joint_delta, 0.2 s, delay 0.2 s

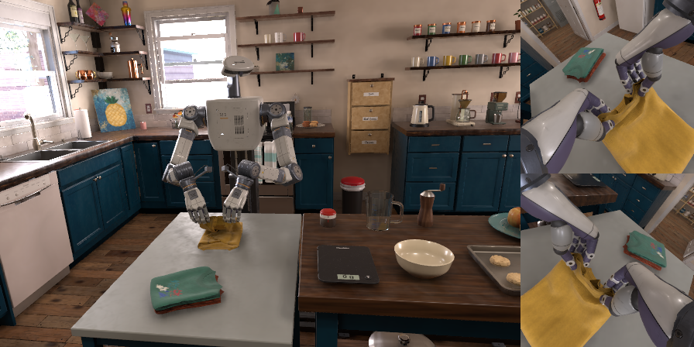R joints 34 12 -31 86 37 -78 12, 585 -44 914, -23 19 -96, 90 42 -13, 0, tips 16 41 123, 21 56 126, 4 56 125, -13 49 122, -28 52 110. L joints 32 14 -31 91 32 -79 23, 577 51 914, -20 -22 -95, -95 28 13, 0, tips 17 -43 123, 21 -59 126, 3 -55 125, -12 -50 122, -27 -52 109. Torso joints 785. Base. Camera 1918 366 1481, -96 -12 -27, -12 99 -4

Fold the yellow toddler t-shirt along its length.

R538499465425535507497499t505539477i499475488m501489495r500500500l500501500 L527483495424520494477500t505463477i498527488m502511494r500500500l500500500
